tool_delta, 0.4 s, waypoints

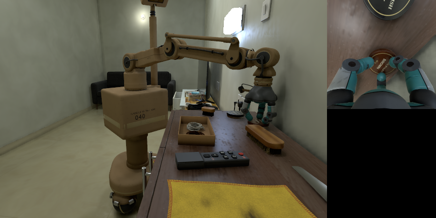R 364 209 661, 0 100 0, 99 0 -13, 39, tips 0 -29 119, 26 15 119, -26 15 119. Camera 1027, 0 26 97, 100 1 0

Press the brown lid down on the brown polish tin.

R501502493500500500518t500488502i507504501m494504501
